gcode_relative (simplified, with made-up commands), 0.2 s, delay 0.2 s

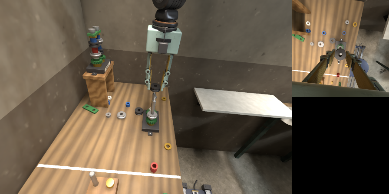R 736 166 233, 0 0 -100, -48 -88 0, 47. Base. Camera 301 462 566, 68 -39 -62, -44 -89 8

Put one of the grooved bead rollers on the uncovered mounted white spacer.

G91 G1 X-0.6 Y0.0 Z-32.1 A0.0 B0.0 C0.0 S35.0
